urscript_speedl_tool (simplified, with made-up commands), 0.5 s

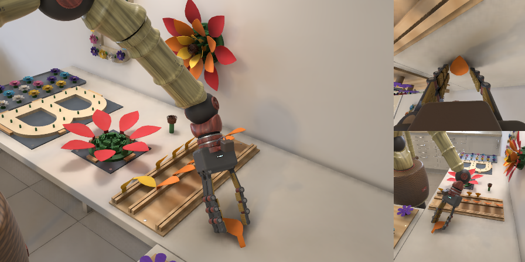R 119 627 655, 30 72 -62, 89 3 46, 58. Base. Camera 647, 3 51 86, 100 -6 0

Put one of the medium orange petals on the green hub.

speedl(in_tool([0.001, 0.000, -0.001, 0.00, -0.01, 0.00]), a=5)
rq_move(184)
set_base([0.000, 0.000, 0.000])
